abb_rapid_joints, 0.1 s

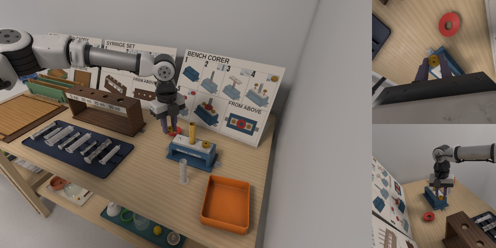R joints -16 108 106 84 70 77 -121, 772 -242 91, 0 -1 -100, 84 -54 1, 26. Torso joints 661. Base. Camera 272 -501 529, 74 29 -60, 36 -93 -1
MoveAbsJ [-15.5,108.1,106.0,83.6,69.8,76.5,-120.9], vmax, fine, tool0;
g_MoveTo 25.9;
Set_torso [660.9];
Set_base [0.0,0.0,0.0];

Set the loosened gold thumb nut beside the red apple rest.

MoveAbsJ [-18.9,104.8,105.2,84.2,73.4,76.5,-93.1], vmax, fine, tool0;
g_MoveTo 19.2;
